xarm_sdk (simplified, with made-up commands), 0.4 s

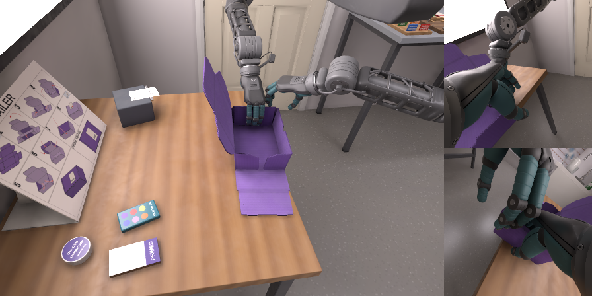R 387 60 753, 0 0 -100, 21 98 0, 23, tips 15 35 124, 21 74 125, 4 73 126, -13 71 122. L 305 77 811, 0 -33 -95, -67 70 -24, 52, tips 15 -13 125, 21 -80 126, 4 -81 125, -16 -74 122. Base. Camera 742 674 1275, -26 -67 -69, -94 34 2
right.set_servo_cartesian([387.2, 59.5, 753.2, -179.9, -0.2, 168.1])
right.set_gripper_position(204)
right.move_thumb(15.3, 35.5, 124.3)
right.move_index(21.3, 74.1, 125.3)
right.move_middle(3.8, 72.9, 125.6)
right.move_ring(-12.8, 70.5, 121.9)
left.set_servo_cartesian([304.7, 76.9, 811.4, -165.8, -12.8, -139.3])
left.set_gripper_position(463)
left.move_thumb(15.1, -13.2, 124.6)
left.move_index(20.6, -80.3, 125.5)
left.move_middle(4.2, -80.6, 125.3)
left.move_ring(-16.3, -73.9, 122.2)
base.move(0.0, 0.0, 0.0)

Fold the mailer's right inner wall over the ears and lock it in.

right.set_servo_cartesian([386.9, 59.0, 753.1, -179.8, -0.2, 168.0])
right.set_gripper_position(164)
right.move_thumb(15.4, 39.3, 124.3)
right.move_index(20.3, 73.7, 125.3)
right.move_middle(3.8, 72.7, 125.5)
right.move_ring(-12.7, 69.9, 121.8)
left.set_servo_cartesian([305.2, 83.7, 810.1, -166.6, -13.4, -138.7])
left.move_thumb(15.2, -13.1, 124.6)
left.move_index(20.6, -80.5, 125.5)
left.move_ring(-14.2, -71.0, 121.4)
base.move(-0.3, 0.0, 0.0)
